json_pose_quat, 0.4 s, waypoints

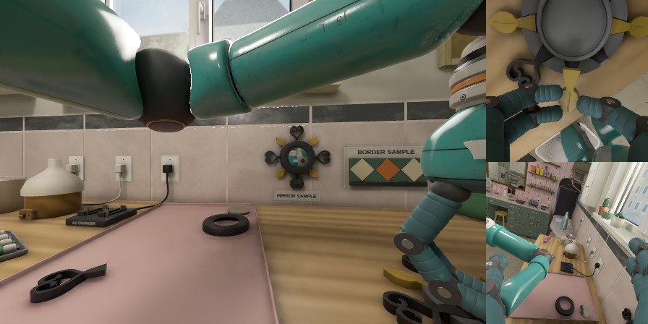R 426 -204 1333, 5 100 -7, 95 -2 32, 126, tips 0 -75 146, 12 74 147, -12 74 147. L 317 -159 893, 0 -1 -100, -70 -71 0, 13, tips 0 18 130, 12 -12 131, -12 -11 131. Base. Head 6 0. Camera 187 10 1001, 99 11 0, 11 -99 0
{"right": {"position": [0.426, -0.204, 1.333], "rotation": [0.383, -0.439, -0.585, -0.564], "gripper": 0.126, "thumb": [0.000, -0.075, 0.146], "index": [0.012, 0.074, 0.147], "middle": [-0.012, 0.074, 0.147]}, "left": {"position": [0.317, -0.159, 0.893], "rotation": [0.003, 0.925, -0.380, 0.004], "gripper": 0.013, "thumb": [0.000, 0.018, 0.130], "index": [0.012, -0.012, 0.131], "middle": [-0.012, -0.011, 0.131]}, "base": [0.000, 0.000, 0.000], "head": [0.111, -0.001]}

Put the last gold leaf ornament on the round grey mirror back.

{"right": {"position": [0.427, -0.204, 1.333]}, "left": {"position": [0.316, -0.161, 0.884], "rotation": [0.003, 0.927, -0.374, 0.005], "gripper": 0.000, "thumb": [0.000, 0.014, 0.128], "index": [0.012, -0.007, 0.128], "middle": [-0.012, -0.007, 0.128]}}
